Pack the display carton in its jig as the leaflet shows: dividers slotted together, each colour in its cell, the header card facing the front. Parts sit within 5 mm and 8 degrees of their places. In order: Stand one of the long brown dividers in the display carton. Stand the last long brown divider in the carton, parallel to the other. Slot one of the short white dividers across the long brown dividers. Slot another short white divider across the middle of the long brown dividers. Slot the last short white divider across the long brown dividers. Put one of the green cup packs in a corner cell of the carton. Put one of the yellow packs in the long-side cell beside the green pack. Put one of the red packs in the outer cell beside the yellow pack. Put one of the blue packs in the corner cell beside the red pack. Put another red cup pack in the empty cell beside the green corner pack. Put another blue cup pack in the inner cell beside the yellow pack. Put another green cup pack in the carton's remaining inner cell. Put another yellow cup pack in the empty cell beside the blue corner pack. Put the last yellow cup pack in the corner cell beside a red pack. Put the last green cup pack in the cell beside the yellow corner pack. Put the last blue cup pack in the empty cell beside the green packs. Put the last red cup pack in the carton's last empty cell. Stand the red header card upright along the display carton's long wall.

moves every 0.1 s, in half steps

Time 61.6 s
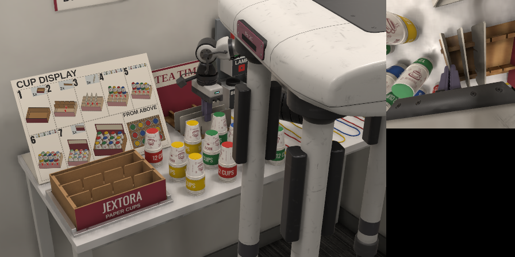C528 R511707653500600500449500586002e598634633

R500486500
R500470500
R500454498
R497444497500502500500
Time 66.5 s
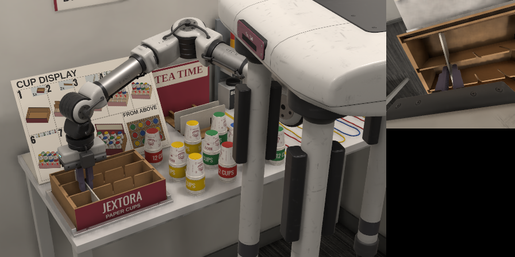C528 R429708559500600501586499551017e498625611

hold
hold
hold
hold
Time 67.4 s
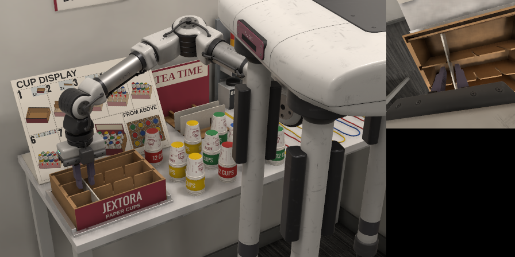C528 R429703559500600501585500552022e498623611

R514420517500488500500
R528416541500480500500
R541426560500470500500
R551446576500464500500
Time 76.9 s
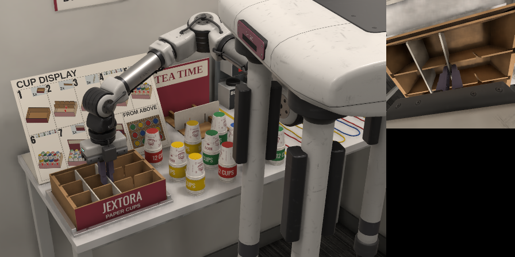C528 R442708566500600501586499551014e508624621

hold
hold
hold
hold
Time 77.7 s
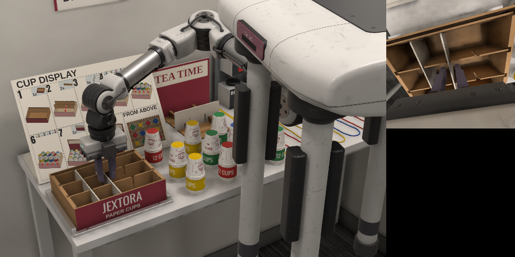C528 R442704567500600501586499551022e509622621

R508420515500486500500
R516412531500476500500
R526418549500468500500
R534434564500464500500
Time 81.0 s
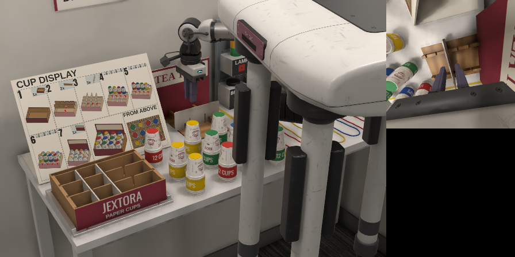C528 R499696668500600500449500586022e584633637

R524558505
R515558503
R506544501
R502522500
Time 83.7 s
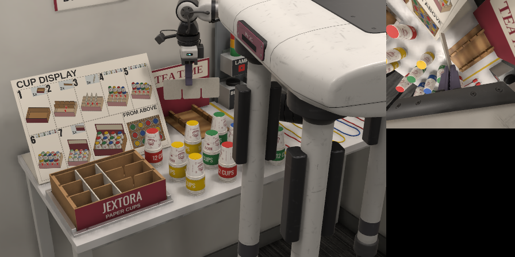C528 R496673646500600501497499600002e585618634

R460488403500540500500
R458496399500540500500
R455504396498540500500e447492509
R452508394498540500500e433510514
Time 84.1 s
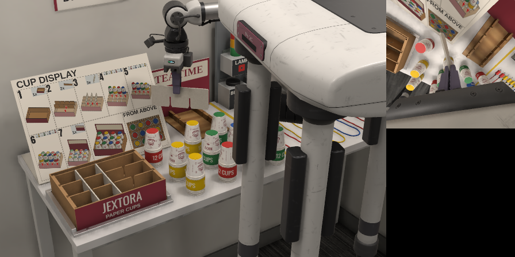C528 R488671626500600501525499597002e577612634

R450512395498540500500e429504511
R449514397498540500500e422486500
R447516399498542500500e416498501
R446518402500542500500e406514502
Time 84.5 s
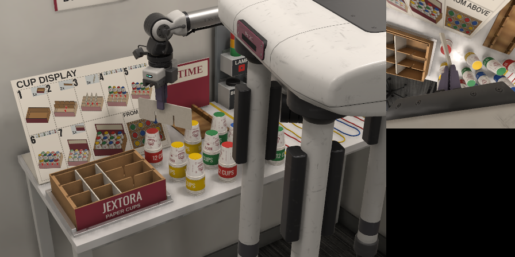C528 R477674606500600501551499586002e561612635

R444522402500540500500e401514497
R442526405500540500500
R441528407498540500500
R441532415498540500500
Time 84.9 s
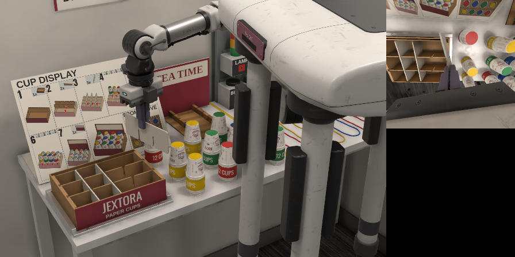C528 R465679586501600501573498569002e541613633

R443534425498536500500
R454528443500528500500
R466520461500520500500
R483510481
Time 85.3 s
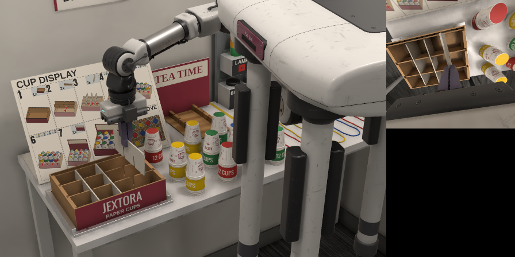C528 R455685574501600501585498552002e526613628

hold
R500500500
hold
hold
R500514500
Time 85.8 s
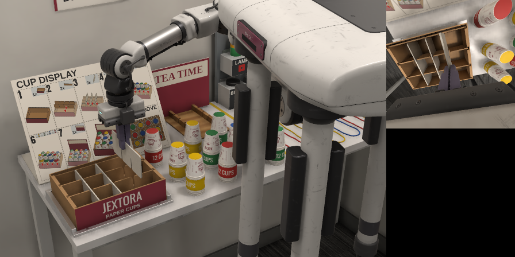C528 R454685574501600501586499551002e525613627

R500530500500500502500
R500540500
R500544500
R500550500
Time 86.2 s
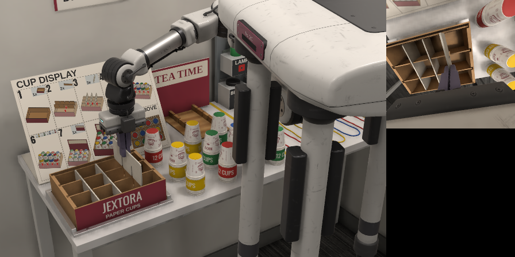C528 R454692574500600501586499551002e523616628

R500558500
R500560500
R502558500
R500544500
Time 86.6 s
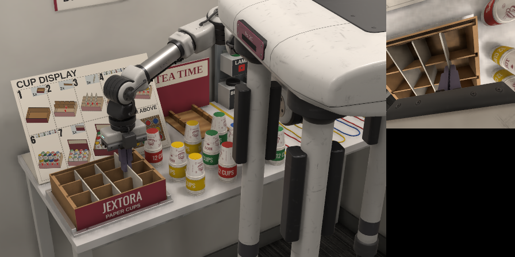C528 R454704574501600501586499551002e521622628

R500530500500500500520
R500514500
hold
hold
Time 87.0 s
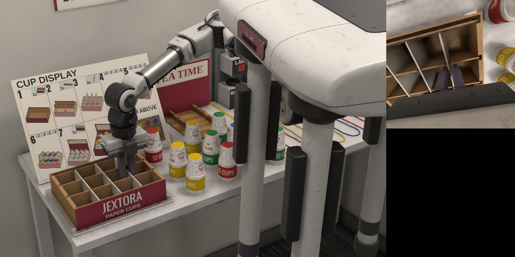C528 R455708574501600501586499551020e520624628

hold
hold
hold
hold
R500484500
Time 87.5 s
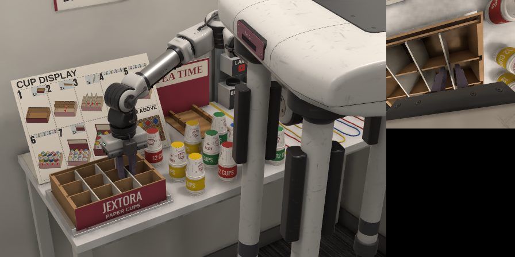C528 R455708574501600501586499551022e520624628

R502464501
R509436512500498500500
R520418524500496500540
R537416545500488500540
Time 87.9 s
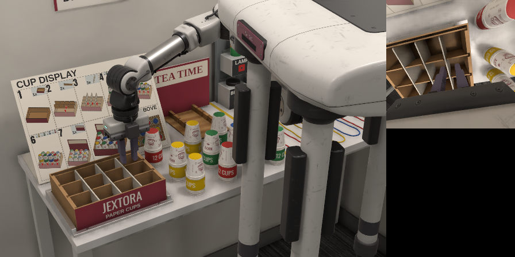C528 R457694577500600501585499553022e525618629

R554430563500480500540
R566450579500474500540e606488530
R571464584500470500535e614500529
R574478587500466500500
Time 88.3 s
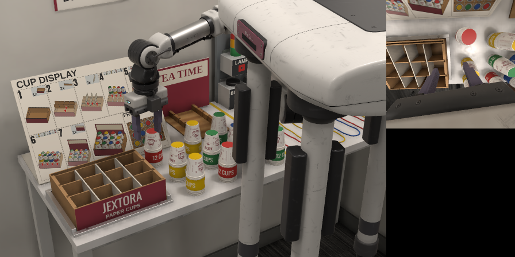C528 R471685592500600501574500568063e546614635

R575486589500462500500
R575494589502462500500
R575498589502462500500
R575500589501462498500
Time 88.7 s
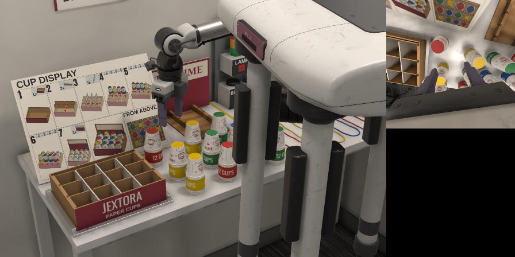C528 R486683610499600501553500585064e569617636

R577500589500462498500
R572500586500462500500
R568502580500466500500
R552502562502472500500
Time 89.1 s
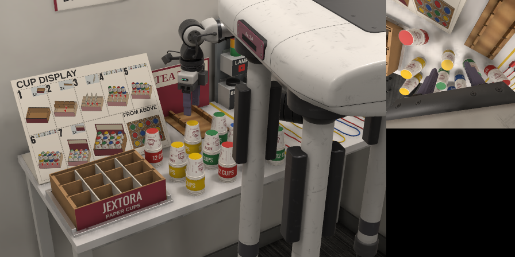C528 R501684626499600500531500595064e589622634

R537500543501482498500
R517500521500490498500
hold
R500500500
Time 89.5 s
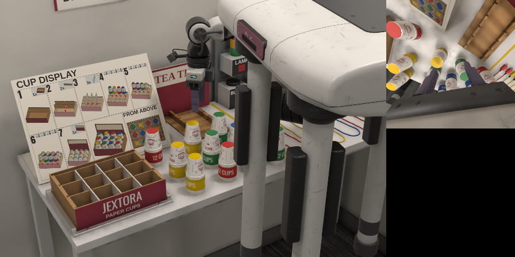C528 R504684630500600499524500597064e594623632

hold
hold
B496500500
B484499500
B467497500
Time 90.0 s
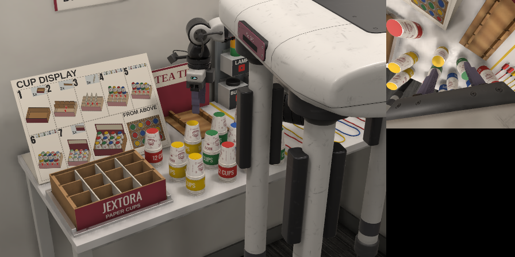C528 R505684627500600499525501597064e595623630

B453496500
R501496496502500501500 B447495500
B451496500
B463497500
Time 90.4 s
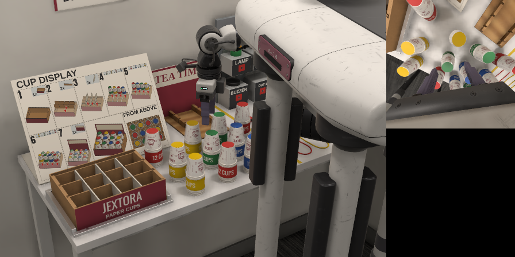C528 R512683607500600501525500597064e601623612

R500502502 B481498500
hold
hold
hold
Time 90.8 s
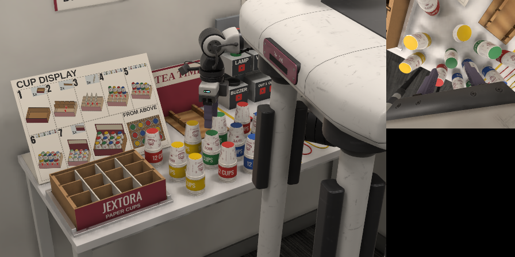C528 R513684605500600500525500597064e603623607

hold
hold
hold
R500516502
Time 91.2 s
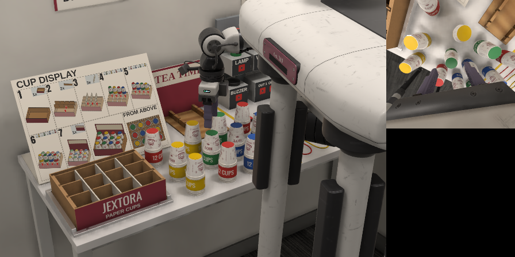C528 R513684605500600500525500597064e603623607

R502532501
R505554503
R503566503
R502562501498500500500
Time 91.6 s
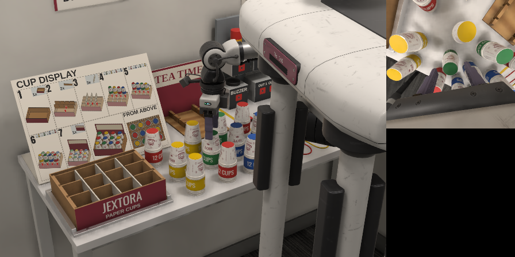C528 R514695606500600500525500597064e603627608

R500544500
R500524500
hold
hold
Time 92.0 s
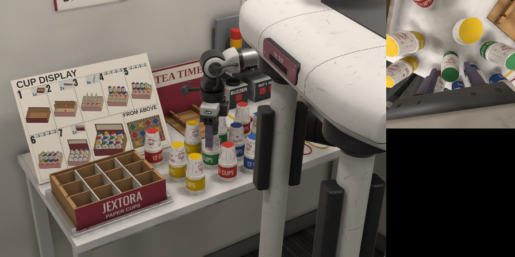C528 R514699606500600499525501597064e603630609

R500498500500500500475
hold
hold
hold
hold
